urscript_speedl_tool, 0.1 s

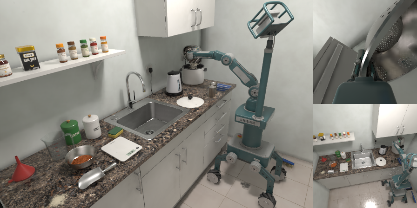R 409 399 2181, 51 -14 85, -48 77 41, 4. Base. Camera 1704, -3 42 91, 100 7 0

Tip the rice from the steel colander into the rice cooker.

speedl(in_tool([-0.008, 0.011, -0.056, 0.19, -0.17, -0.07]), a=5)
rq_move(255)
set_base([0.000, 0.000, 0.00])
